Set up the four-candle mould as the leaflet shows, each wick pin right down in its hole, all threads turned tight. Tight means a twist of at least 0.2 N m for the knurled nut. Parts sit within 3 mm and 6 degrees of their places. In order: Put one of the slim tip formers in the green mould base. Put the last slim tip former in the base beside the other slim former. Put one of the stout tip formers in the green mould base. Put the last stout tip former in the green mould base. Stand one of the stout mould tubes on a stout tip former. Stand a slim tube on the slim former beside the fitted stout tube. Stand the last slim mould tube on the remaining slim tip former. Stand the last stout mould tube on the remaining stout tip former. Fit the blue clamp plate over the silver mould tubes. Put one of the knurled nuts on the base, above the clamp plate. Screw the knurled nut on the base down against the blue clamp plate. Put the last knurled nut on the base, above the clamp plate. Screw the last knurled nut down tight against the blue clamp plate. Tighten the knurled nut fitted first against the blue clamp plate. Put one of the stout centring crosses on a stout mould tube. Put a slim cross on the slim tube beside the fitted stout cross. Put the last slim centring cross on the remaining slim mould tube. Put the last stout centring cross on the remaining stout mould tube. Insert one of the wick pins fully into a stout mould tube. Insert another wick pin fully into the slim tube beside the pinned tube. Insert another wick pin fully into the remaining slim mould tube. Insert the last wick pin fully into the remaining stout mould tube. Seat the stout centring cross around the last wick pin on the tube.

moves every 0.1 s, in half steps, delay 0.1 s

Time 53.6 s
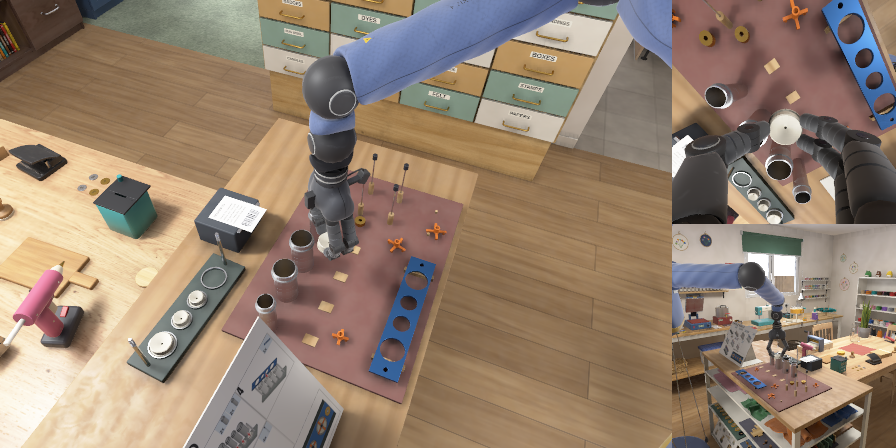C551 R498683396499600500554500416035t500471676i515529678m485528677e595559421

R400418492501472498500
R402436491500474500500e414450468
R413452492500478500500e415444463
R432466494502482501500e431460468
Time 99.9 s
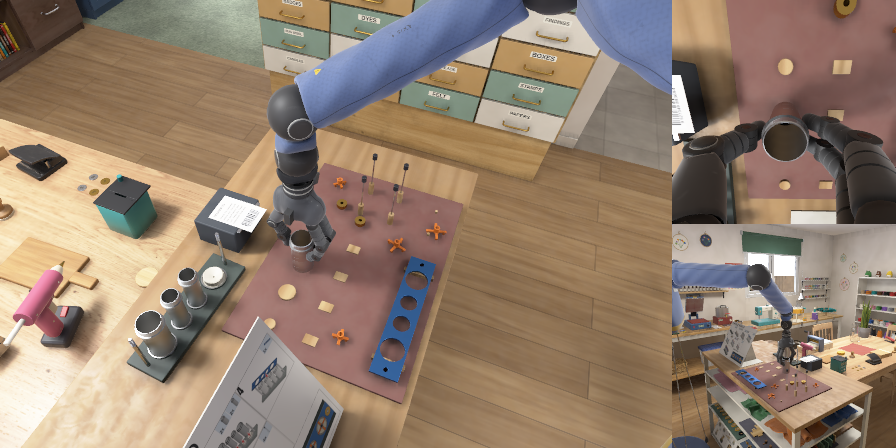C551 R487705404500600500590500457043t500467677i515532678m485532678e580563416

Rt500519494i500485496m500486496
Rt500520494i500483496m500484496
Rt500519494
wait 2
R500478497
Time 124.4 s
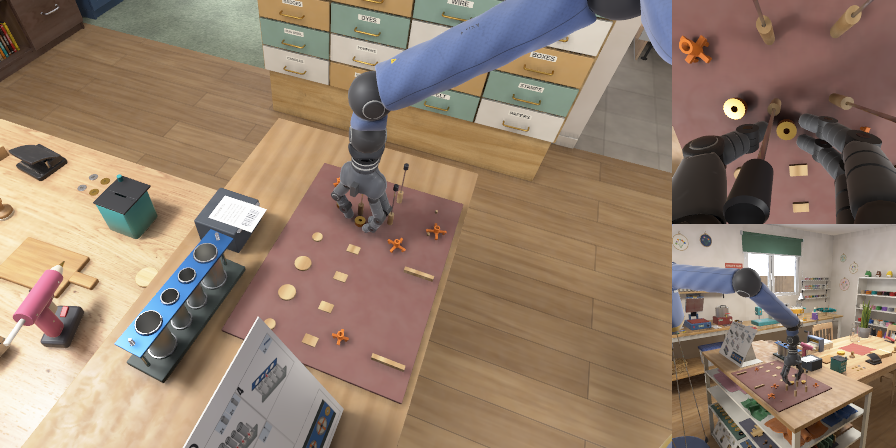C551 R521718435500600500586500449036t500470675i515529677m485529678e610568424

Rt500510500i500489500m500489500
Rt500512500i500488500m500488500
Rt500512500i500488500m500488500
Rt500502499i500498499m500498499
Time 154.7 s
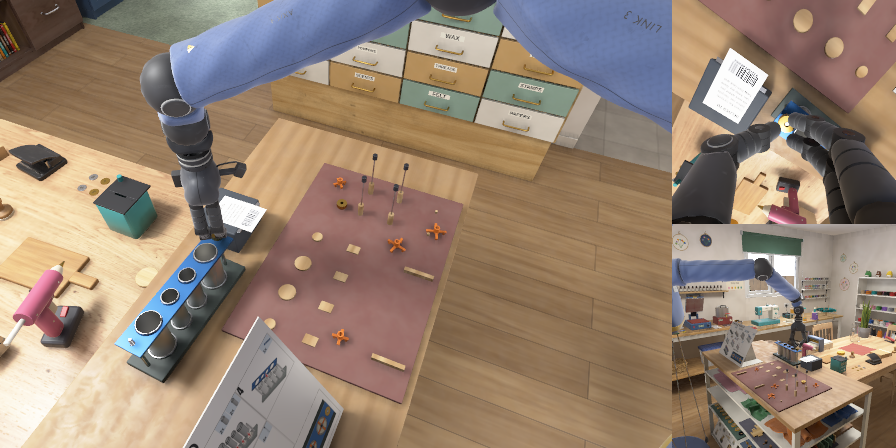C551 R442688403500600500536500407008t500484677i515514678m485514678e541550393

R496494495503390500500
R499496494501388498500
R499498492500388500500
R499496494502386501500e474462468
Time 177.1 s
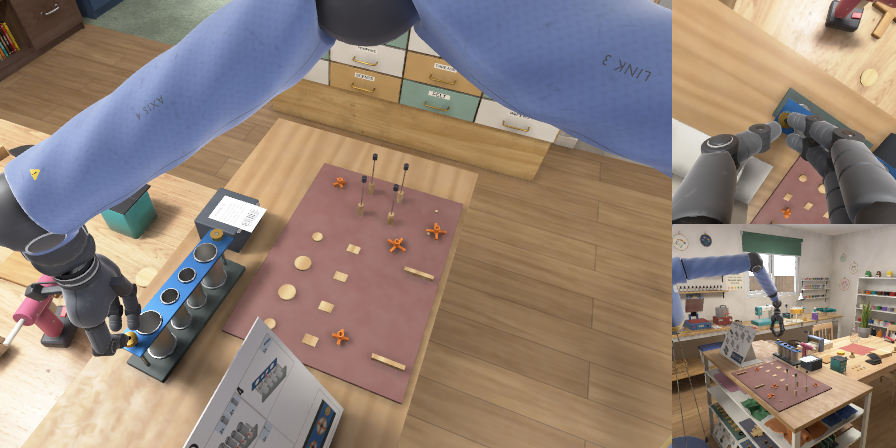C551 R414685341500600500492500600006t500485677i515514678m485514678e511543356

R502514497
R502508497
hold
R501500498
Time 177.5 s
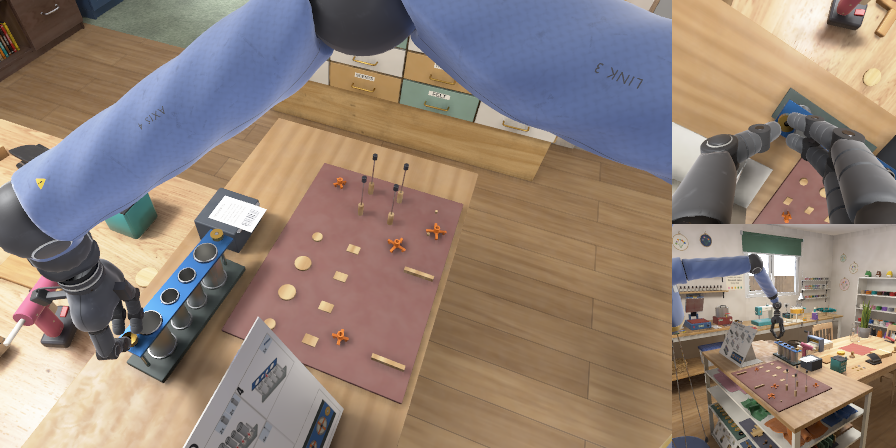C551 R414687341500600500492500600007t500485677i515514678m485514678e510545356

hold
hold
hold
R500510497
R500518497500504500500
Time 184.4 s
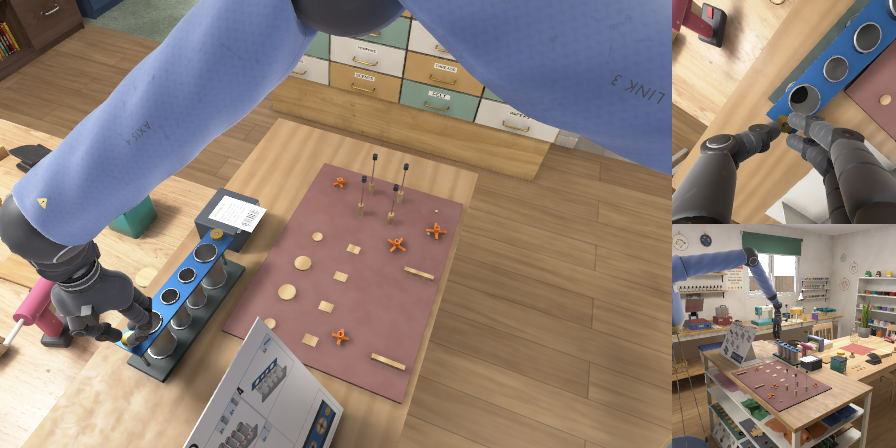C551 R413687341500600501591500541007t500485677i515514679m485514678e506532343

R502498497500404500500e497512500
R502498497500406500500e497512500
R504498495502406501500e497510500
R505498496503404500500e497512500
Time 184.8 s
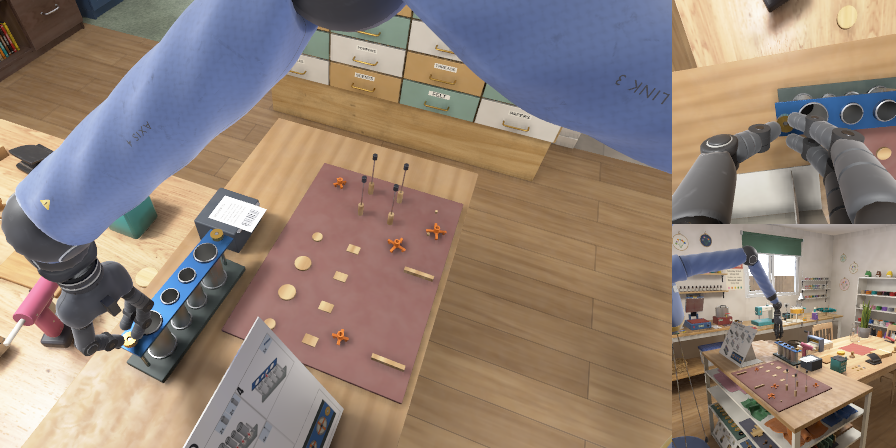C551 R413687341500600500543500590007t500485677i515514679m485514678e506532343

R505498496501402498500e497510498
R504498498500408500500e498512503
R504502498500416500500e497512500
R504506498500436500500e496520502
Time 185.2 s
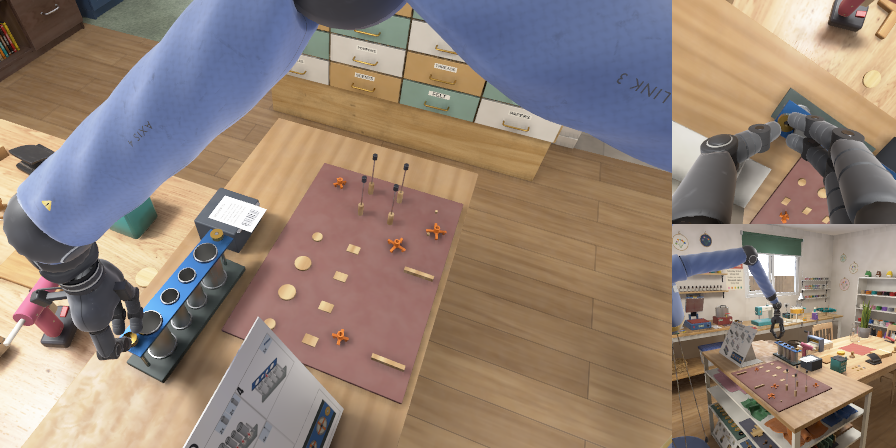C551 R414687341499600500474500597007t500485677i515514679m485514678e506531343

R501514498500466500500e495532506
R501516498500500500500e498544519
R500510497500538500500e507562540
R501510496500572500500e513578552
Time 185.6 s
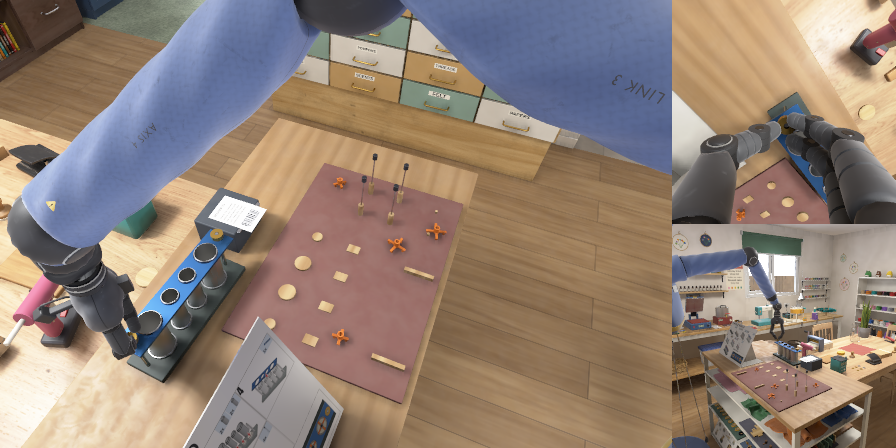C551 R414689341499600500459499591006t500485677i515512678m485513677e507537348

R500510497498596499500i500502501e512578544
R500510497498612499500i500503501m500501501
R498508496497618500500i500504501
R498508496497618500500i500505502m500502502
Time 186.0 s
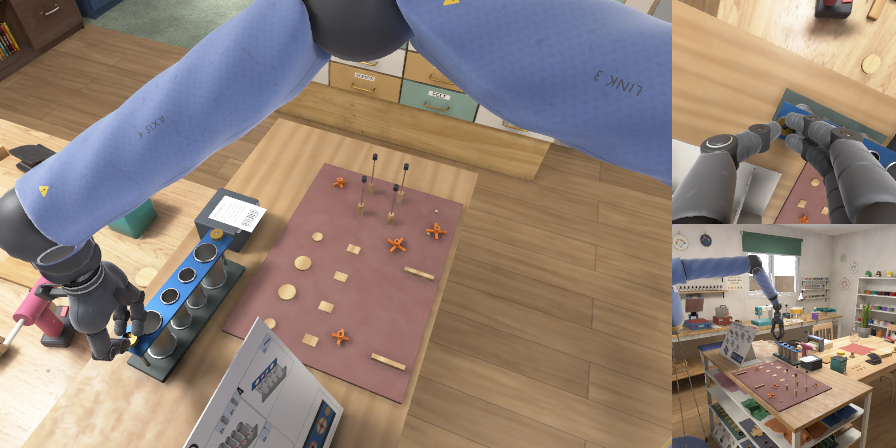C551 R413689341499600501529499596005t500485676i515511677m485513677e510549357

R500508497497614500500i500505502m500502502
R500510497500610500500i500505502
R501510498500600500500m500502502
R501510498499590502500i500505502
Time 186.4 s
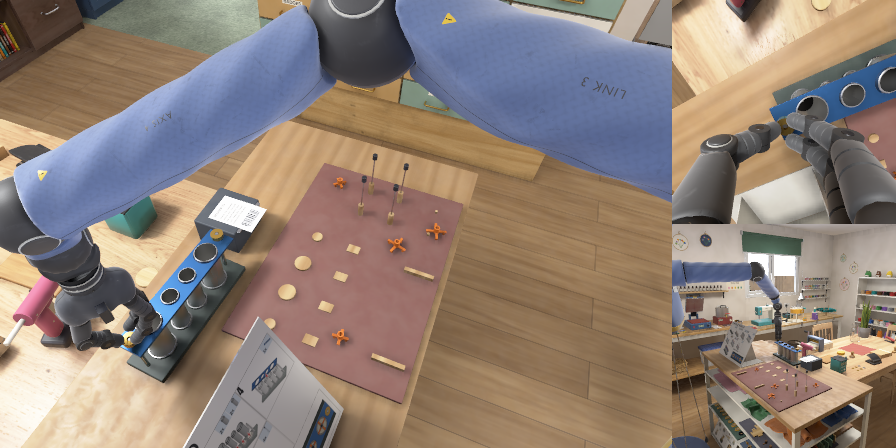C551 R413689341500600501589500545006t500485676i515513677m485513677e512559361

R500510500499590502500i500505502e505536504
R500510500499600502500i500506502e500536503
R500510500499606502500m500503502
R502510501499610502500
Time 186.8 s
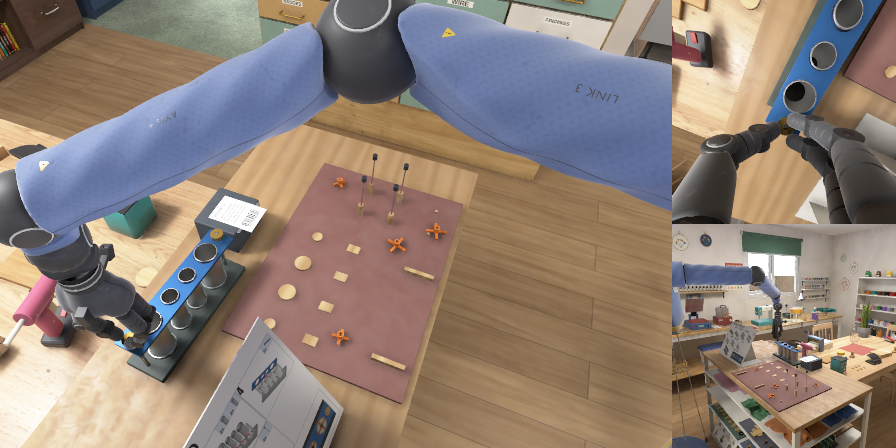C551 R413689342500600500598500478006t500485676i515514678m485513678e514565363

R504510501500608500500i500505502m500503502
R506510499500610500500
R504510498500608500500i500500501
R504510501500606500500i500497499m500503503
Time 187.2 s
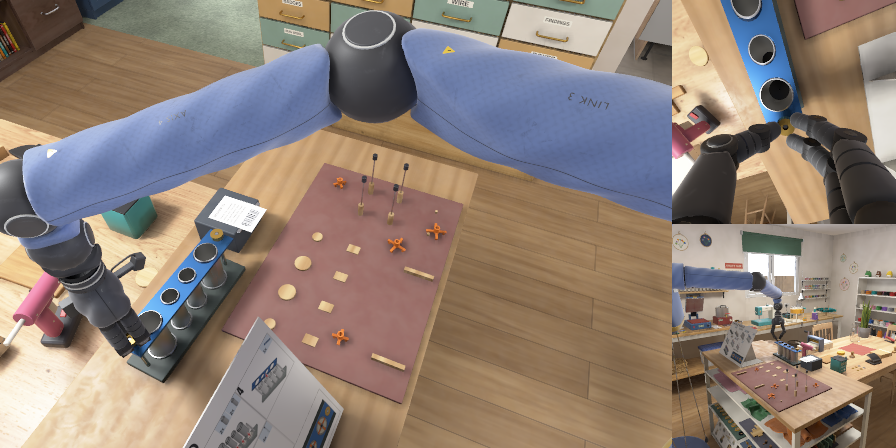C551 R413689342499600499554500416009t500485676i515518679m485514678e516574366

R504510501500604500500i500496499e498536496
R506510499501602498500i500497499
R504512498501602498500
R505512496501604498500
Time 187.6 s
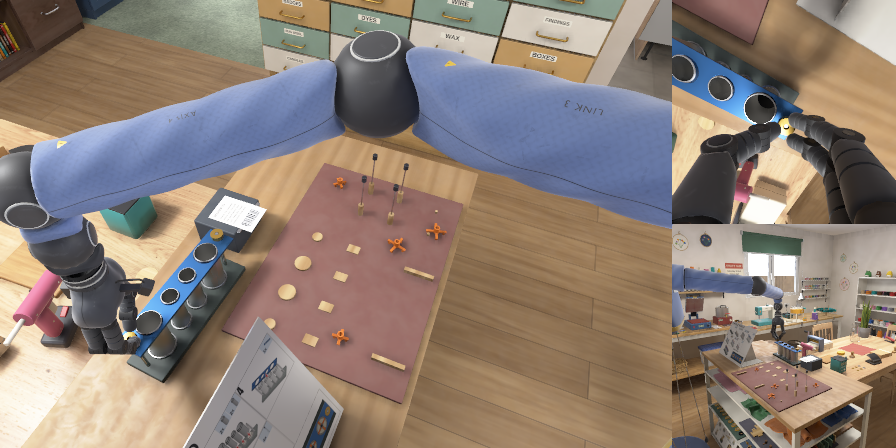C551 R414688342499600499482499402007t500485676i515515679m485514678e517580367

R505512496501604498500
R507510498501602498500
R505510496501602498500m500503502
R505512496500600497500e494518485
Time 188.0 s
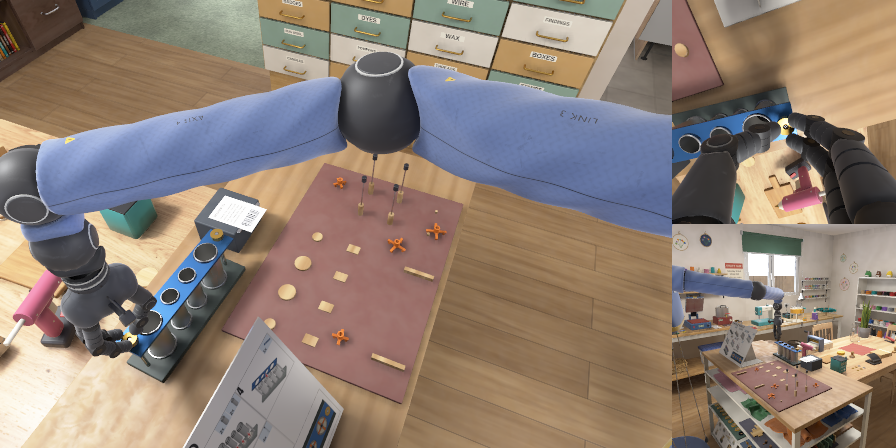C551 R414689342499600500421499439007t500485676i515515679m485514678e519587367

R505512496498600499500e493510490
R505510496498600499500e494510491
R505510496500600497500e491508486
R504510495500600497500i500499499e492508484
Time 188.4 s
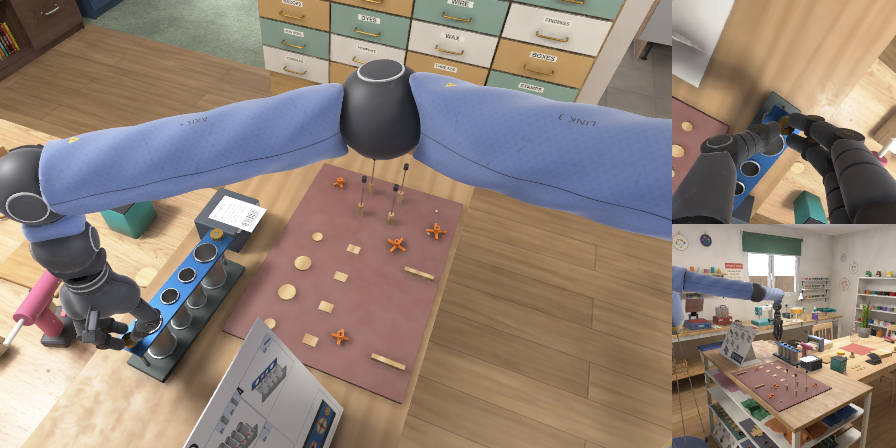C551 R414689341498600500400498507007t500485676i515515679m485514678e519587367

R504510495498598499500e493504490
R502510497498592499500e490488490
R502510497498580499500i500498499m500504502e486476489
R502510497498552499500e493482492
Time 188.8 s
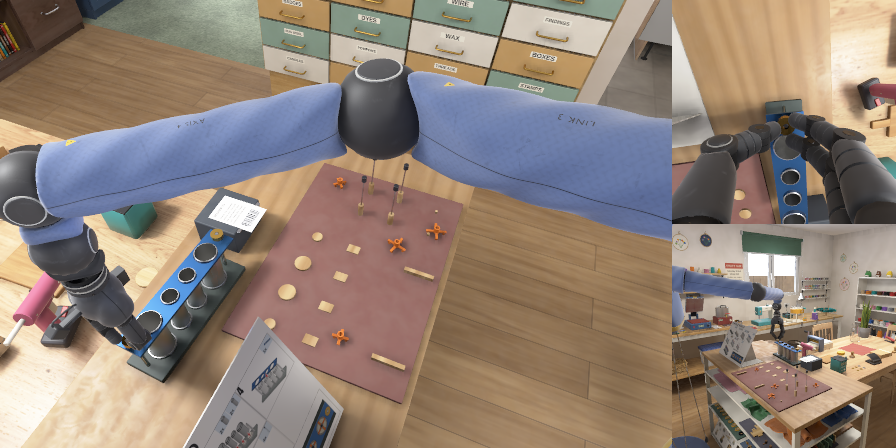C551 R414689341499600501426498567007t500485676i515515678m485513678e517584366

R505510496498522499500e495496494
Rm500506503
hold
R505508496498502499500m500507503
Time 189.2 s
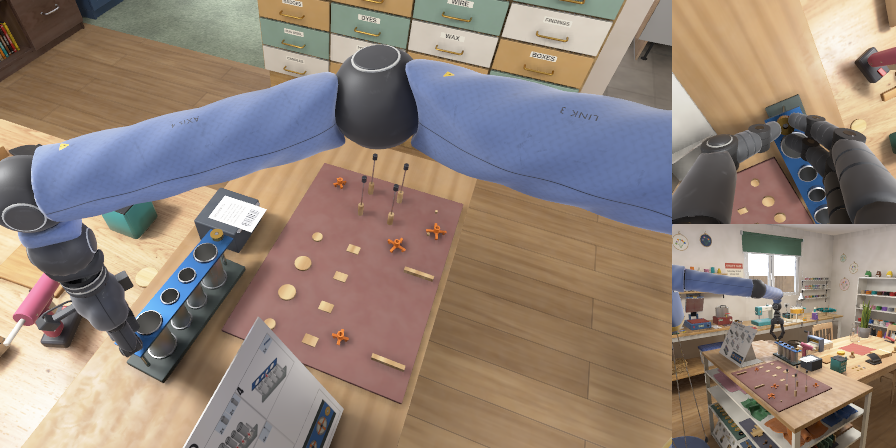C551 R414689341499600501438499578007t500485676i515515678m485512677e517582366

R505500496m500507504
R505488496498500499500e497488498
R504486498500476500500i500496499e494476498
R504488498501448498500i500497500m500503501
R502494497501422498500i500500501m500497498
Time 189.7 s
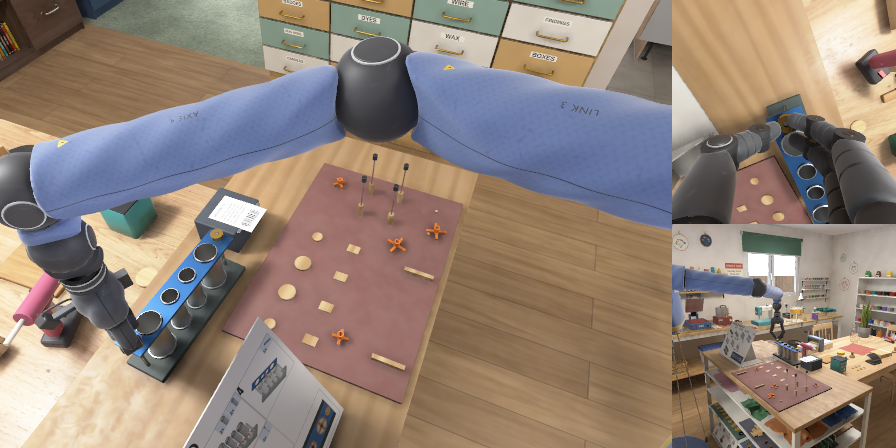C551 R415687341499600500429499570009t500485676i515513678m485519681e517578367

R501496498500408500500i500501500m500496497
R500498500500400500500i500501500e490474493
R502498501503398500500m500498499
R500496500503396500500
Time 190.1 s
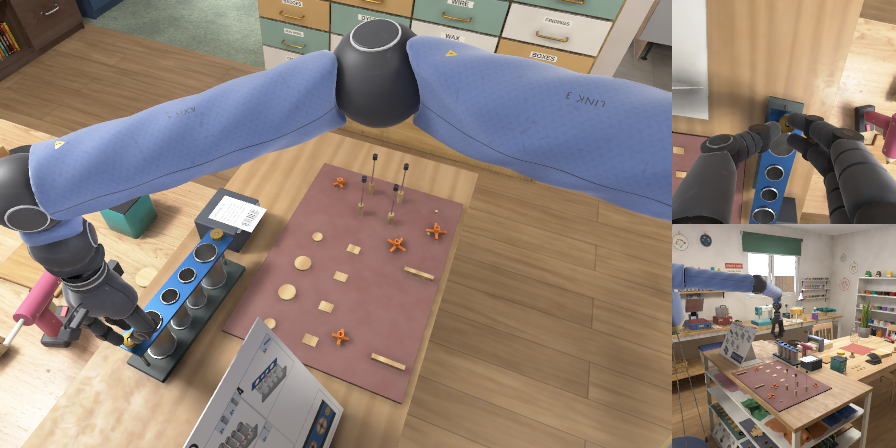C551 R415687342499600500400499510007t500485676i515514678m485515678e516572367

R501496498501394498500e486468485
R498496499501394498500
R498496499500394500500e488462483
R498496499500394500500
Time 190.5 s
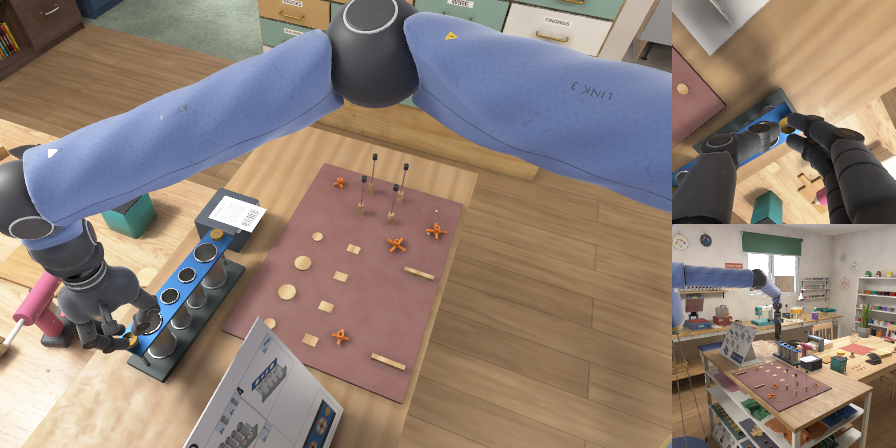C551 R415687342500600501422500438007t500485676i515514678m485514678e515563365

R497496500502392501500
R498498499503390500500
R497498498503390500500e483462472
R498498496501390498500
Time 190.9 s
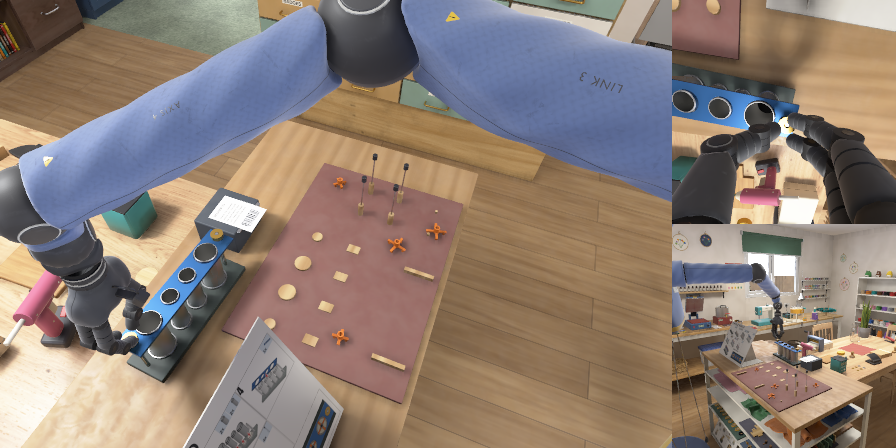C551 R414687342499600501491501400007t500485676i515514678m485514678e513555362

R497496498501388498500
R496496495500386500500
R498496496502384501500e484460465
R499496494502386501500
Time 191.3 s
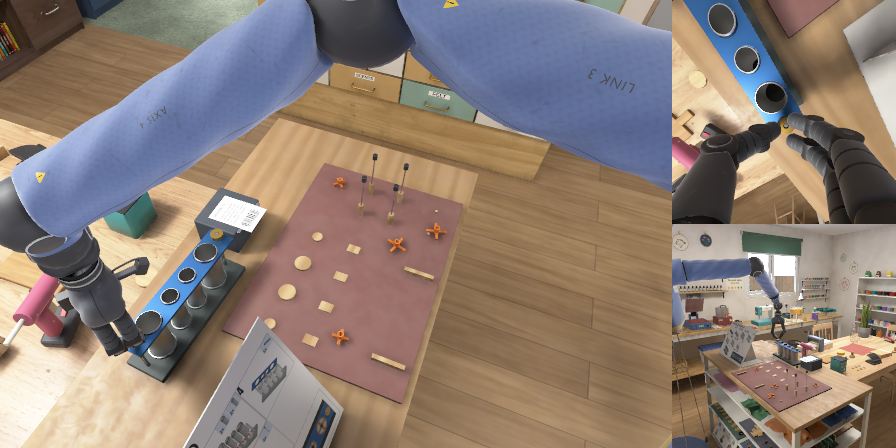C551 R413687342500600500567500426007t500485676i515514678m485514678e510545355

R500496493503384500500
R500498493501384498500e482462451
R502498494500392500500
R502496494500396500500
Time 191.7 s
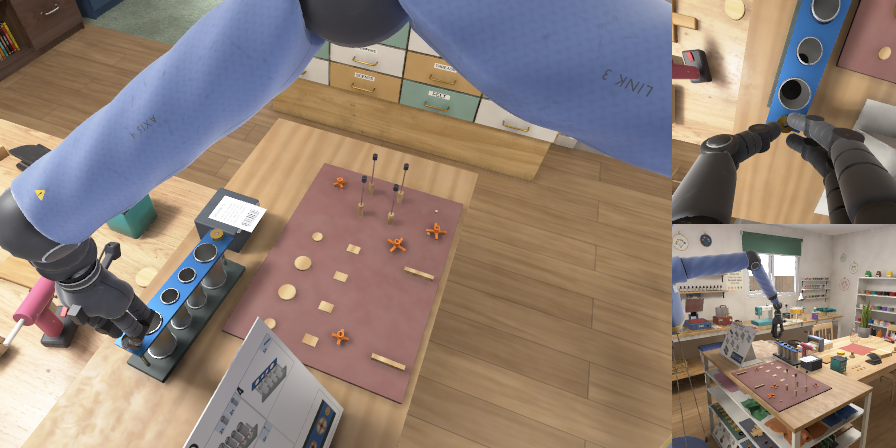C551 R413687341500600501600500502007t500485676i515514678m485514678e507535346

R502496497502402501500e491490478
R504496495502404501500e494502491
R504500498500406500500e497510498
R502500497500404500500e497510498
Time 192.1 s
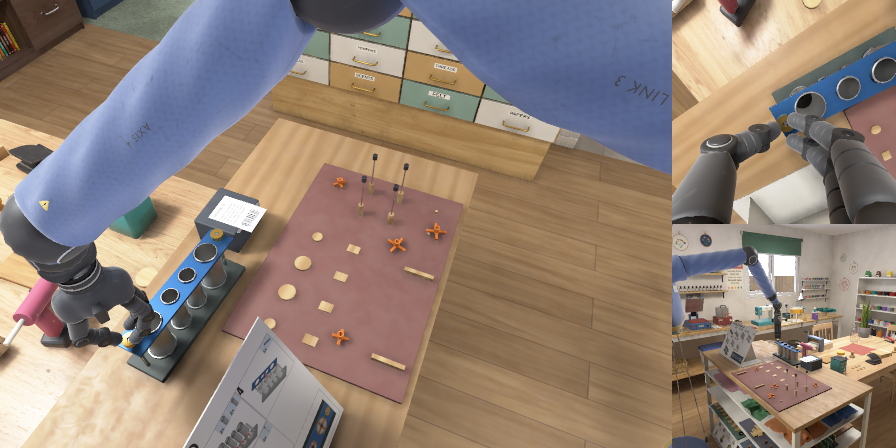C551 R413687341499600501574500568007t500485676i515514678m485514678e506532343

R502498497500404500500e497510500
R504496495503406500500e497510500
R505496496503404500500e497512500
R505498496501406498500e497514500
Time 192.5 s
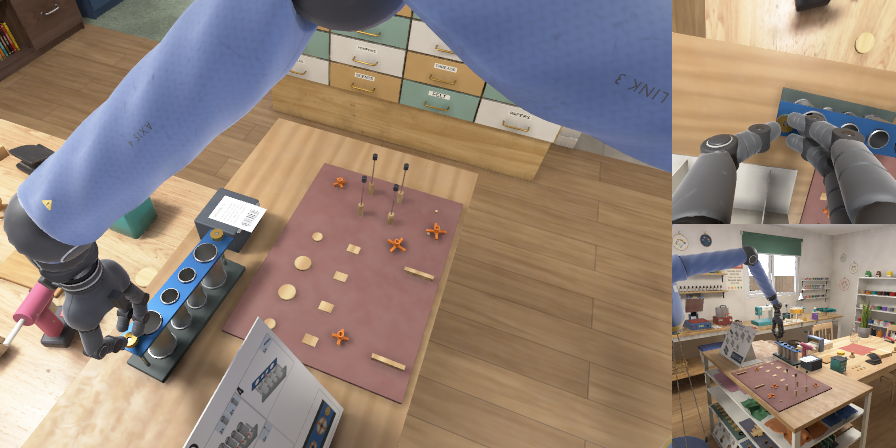C551 R414687341499600501512499599007t500485676i515514678m485514678e506532343

R504500498500412500500e497512500
R503506500500430500500e497514500
R503514500500458500500e496526505
R501516496500492500500e498542516
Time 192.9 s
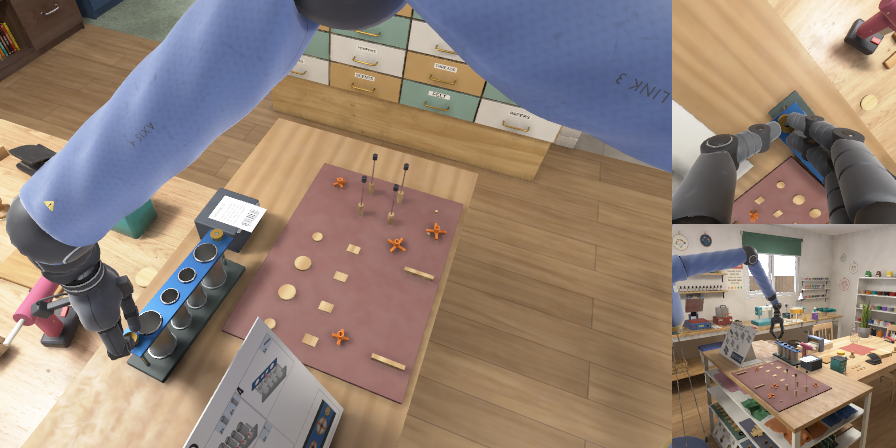C551 R414688341499600500456499590007t500485676i515514678m485514678e506533344

R498510496500532500500e507560538
R498508496500566500500e513578552
R500508497498592499500i500503502e512580547
R500508497498610499500
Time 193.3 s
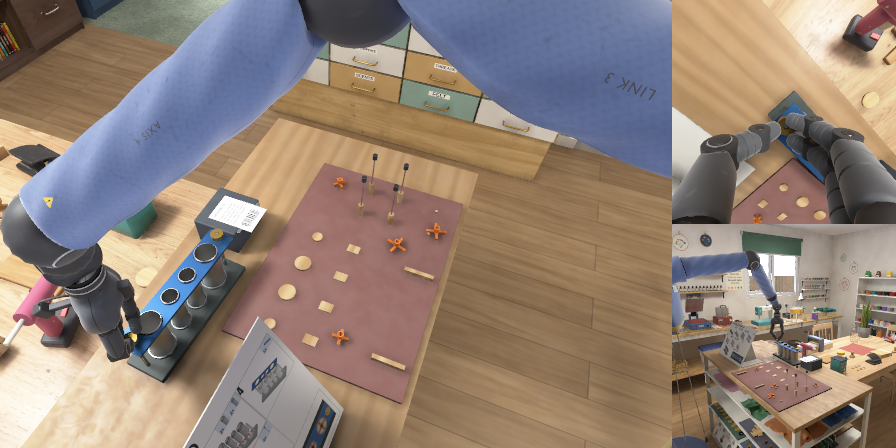C551 R414689341499600501484499599005t500485676i515510676m485515678e509544354

R500506497498616499500i500507503
R500506497498618499500i500509504
R501506498500616500500i500510504m500498499
R501506498500612500500i500511505m500497499
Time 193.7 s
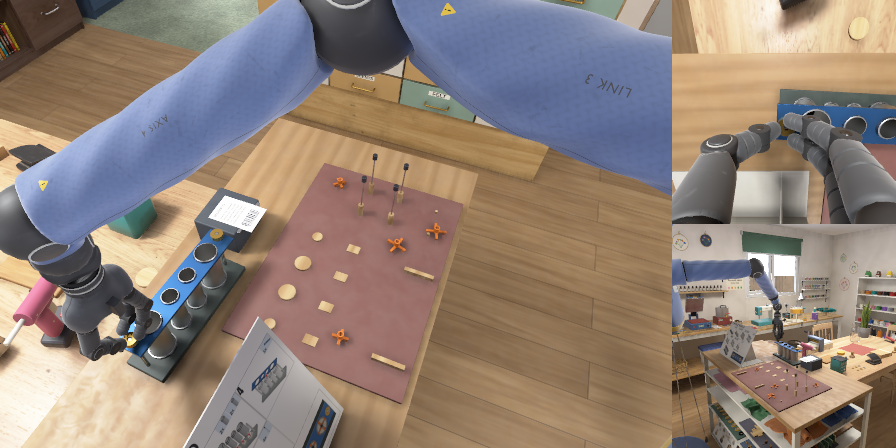C551 R413689341499600500562500578005t500485676i515508675m485516679e511555359

R503506500498602499500i500512505
R503506500497592500500i500514506
R502506501497590500500i500515506m500497499e500534503
R502506501498598499500i500516506
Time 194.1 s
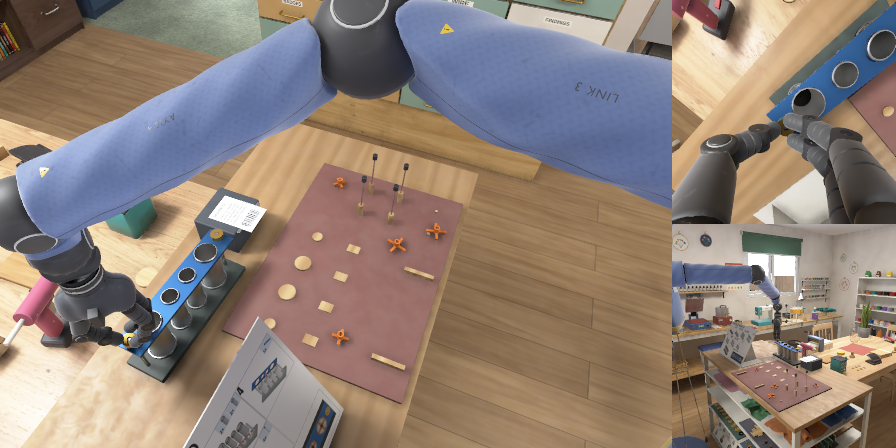C551 R413689341499600500598501519005t500485676i515509676m485515678e513562363

R503506500498608499500i500517506
R504508501500610500500i500517506m500496499
R506508502499610502500i500517506
R506508502499608502500i500518507
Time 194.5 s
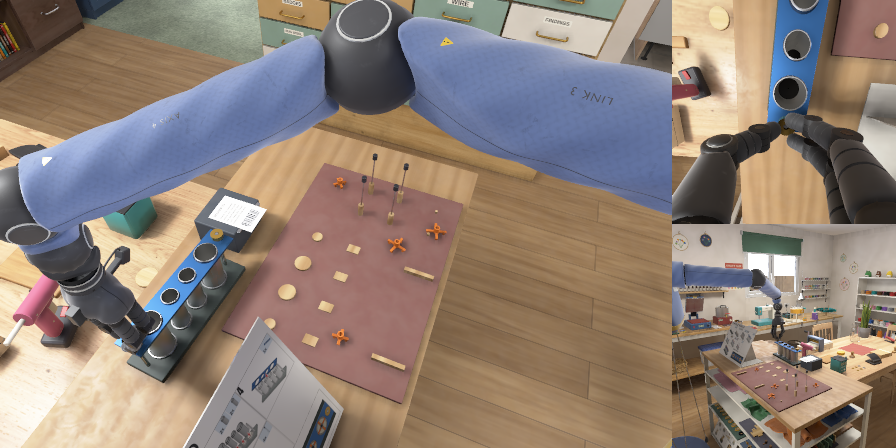C551 R413689342499600501584501446006t500485676i515511676m485515679e515570364

R507508500497608500500e505542504
R507508500498606499500i500518507m500495498
R507510498500604500500i500519507
R507510498500604500500
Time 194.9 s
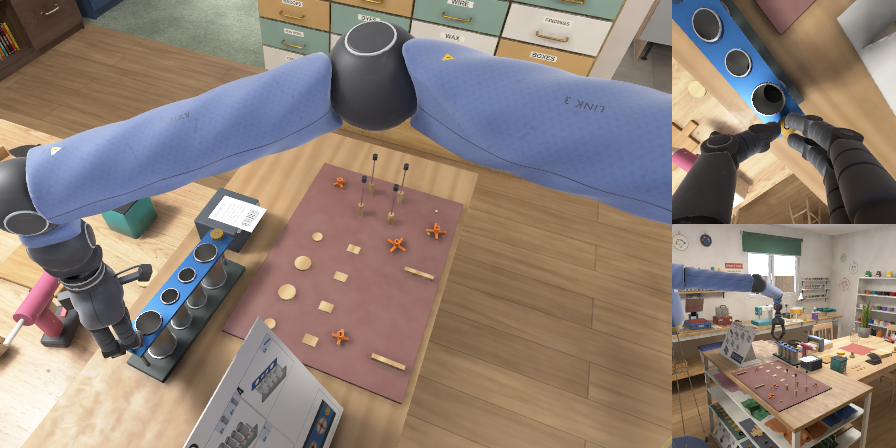C551 R413689343500600500522500403007t500485676i515512677m485516679e516577366

R508510496499602502500i500519506
R508510496499602502500i500520506m500494497
R508510493500604500500m500493497e502534494
R506510492500604500500e496530489
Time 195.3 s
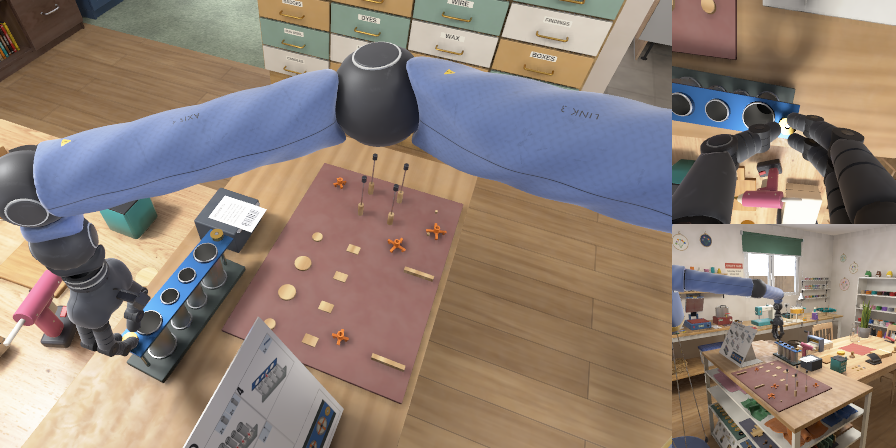C551 R414689343499600500451499413008t500485676i515513678m485517679e518583367

R504510491500602500500i500519506
R504510491500600500500m500492497
R503510492498598499500e494516488
R503510492498598499500m500492497e493506490
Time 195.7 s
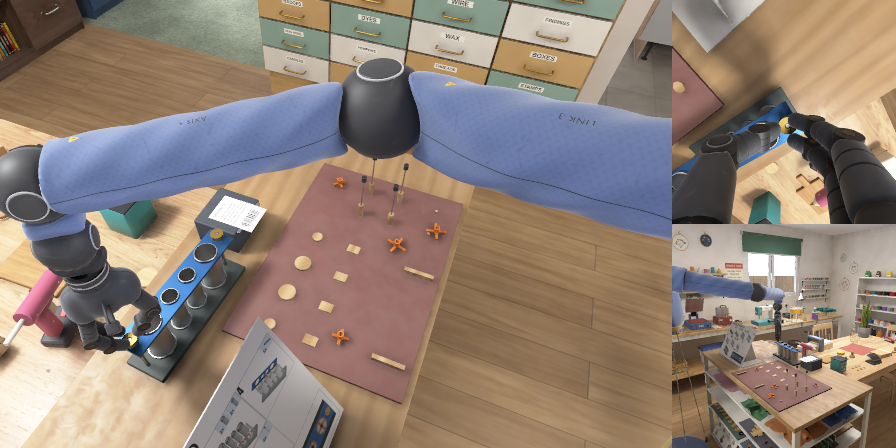C551 R415689342499600500405499469008t500485676i515514678m485515679e519587367

R502510491500598500500m500492496e493506490
R502510491500598500500e494508491
R502510491500600500500e491508488
R499510494498594499500m500503502e488494489
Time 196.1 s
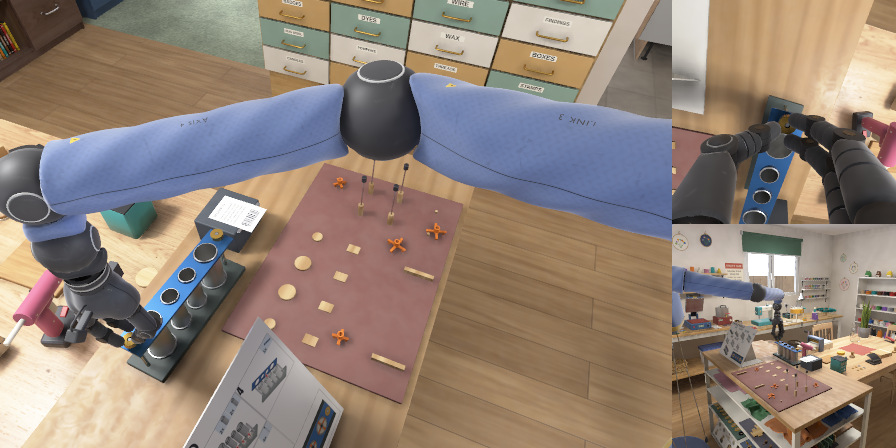C551 R415689341499600500407499538004t500485676i515515678m485508675e519587367

R496510495498584499500m500506503e488480489
R498510496501558498500i500517505e487476488
R500510497501528498500m500503501
Ri500517505
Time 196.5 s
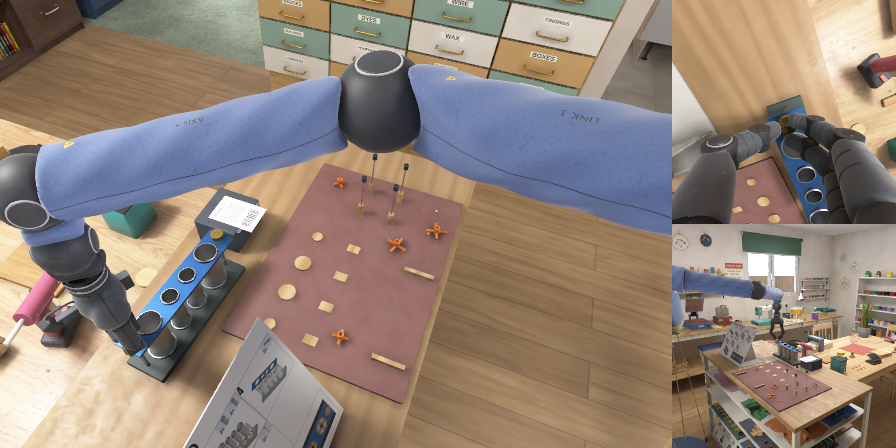C551 R415689341499600501437499578007t500485676i515515678m485513678e517582367

hold
Ri500516506
Rm500502501
hold
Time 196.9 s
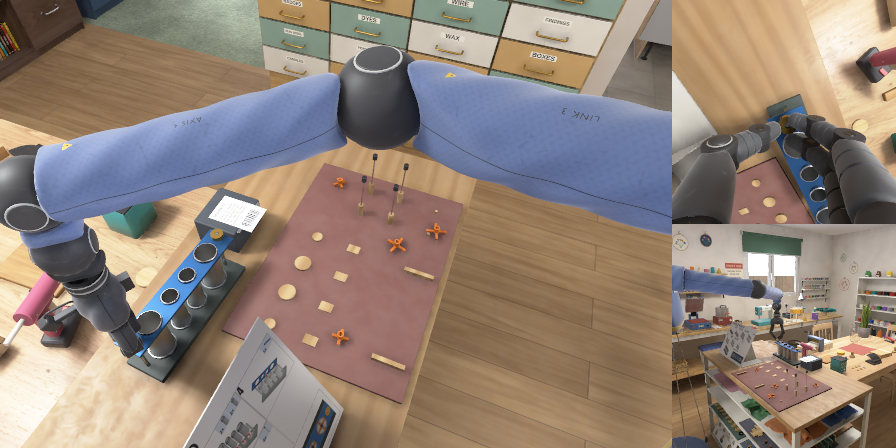C551 R415689341499600500438499578007t500485676i515515678m485513678e518582367

R500504497
R500494497e492488491
R498488499501486498500i500515505e493480492
R500490500501456498500i500509502m500500499e495476494
R502492497500430500500i500490496e491476496
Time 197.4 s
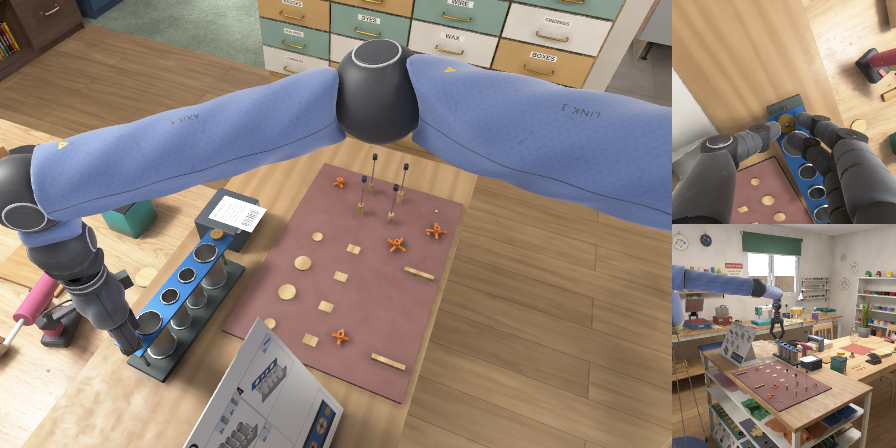C551 R414688341499600501432499573014t500485676i515529684m485515678e517579367

R504492498500410500500i500486495
R504494498503400500500
R502496501503398500500i500494498m500500501
R500498500501398498500e488468486
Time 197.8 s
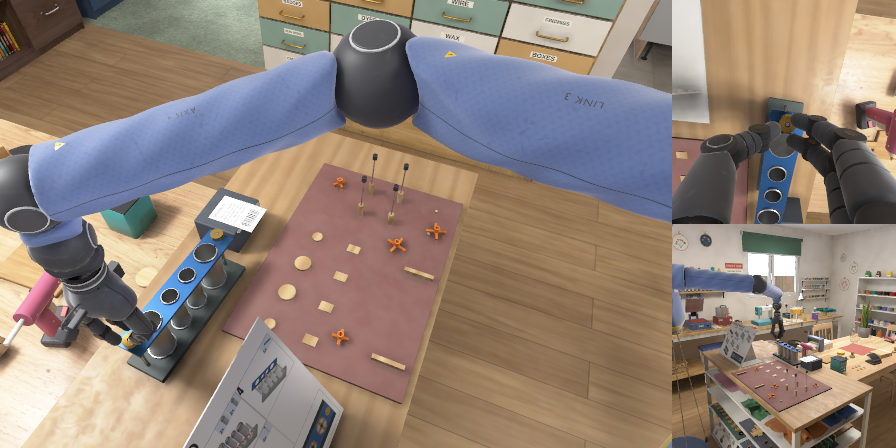C551 R415687341499600501401499515008t500485677i515516679m485514677e517572367

R500498500501396498500
R498496499501394498500
R500498500500394500500
R499496502500394500500e486464485
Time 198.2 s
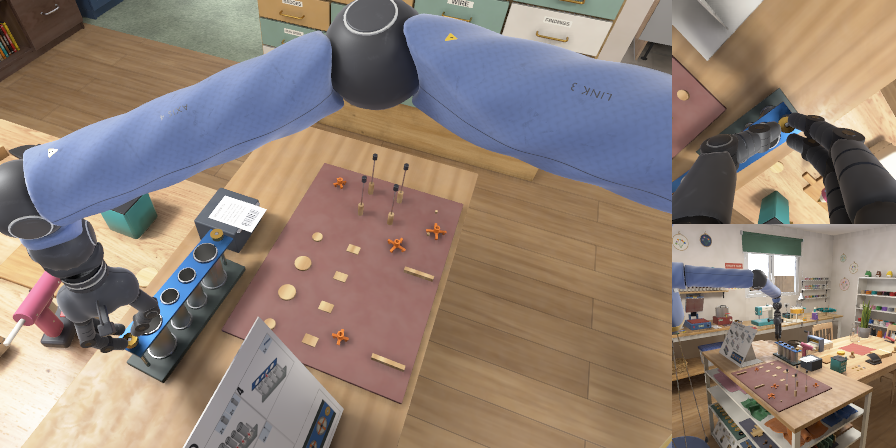C551 R415687342500600500418500442007t500485677i515514678m485514678e515565366

R499496502503392500500
R497496498503392500500
R498498496501392498500
R497498498500390500500e485462474
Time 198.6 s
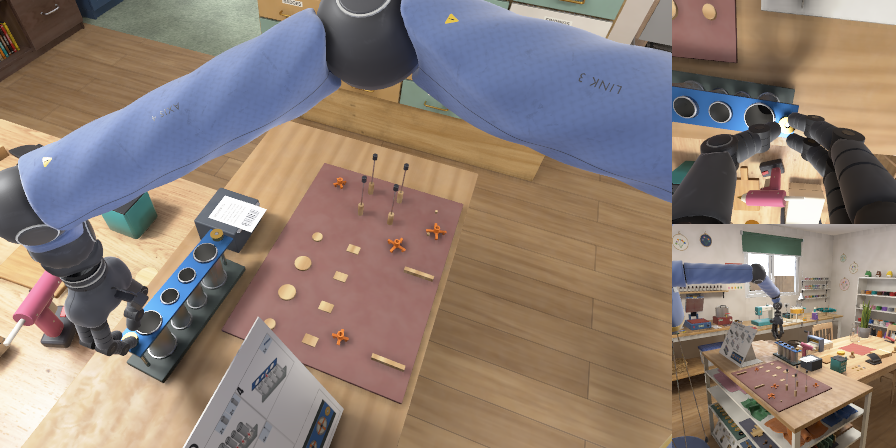C551 R414687342500600500495500400007t500485677i515514678m485514678e513556362

R497498498502390501500
R498496496503386500500
R499496494503386500500
R499496494500384500500e483460462
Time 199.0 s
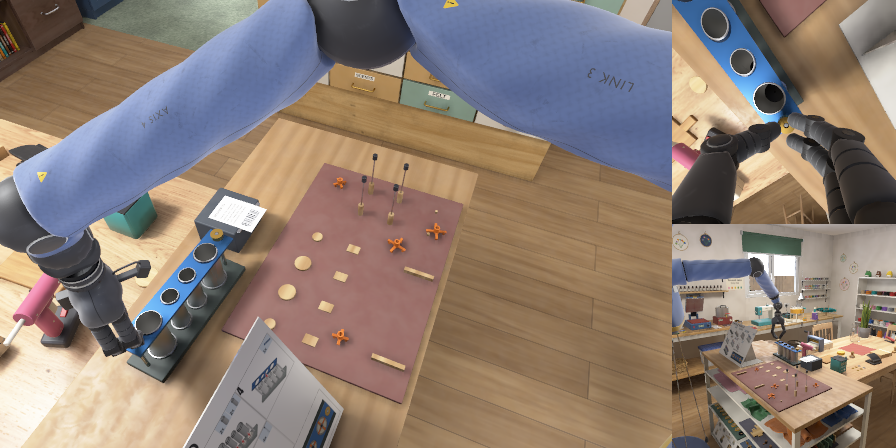C551 R413687342500600501562501422007t500485677i515514678m485514678e510546356

R499498494500384500500
R499496494502384501500
R502498494502388501500
R502496494503396500500
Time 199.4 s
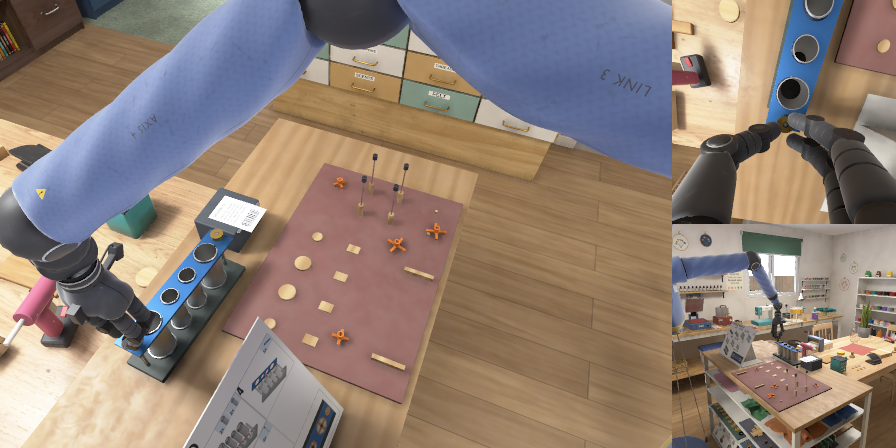C551 R413687341500600500600500496007t500485677i515514678m485514678e507536348

R501496496501402498500
R502498494500404500500e492496481
R504496495500404500500e498506499
R505498496500404500500e499512504
